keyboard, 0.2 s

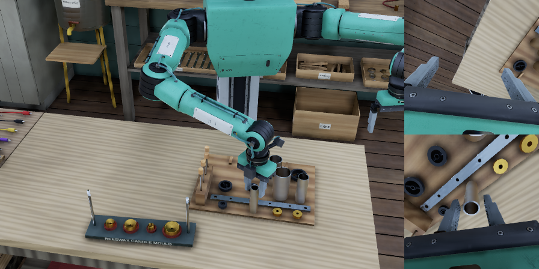R 156 1043 1140, 0 100 1, 76 1 -64, 41. L 567 875 1234, 0 100 0, -100 0 -8, 110. Camera 1923, 0 59 81, 100 1 0

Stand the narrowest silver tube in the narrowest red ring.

R> f5
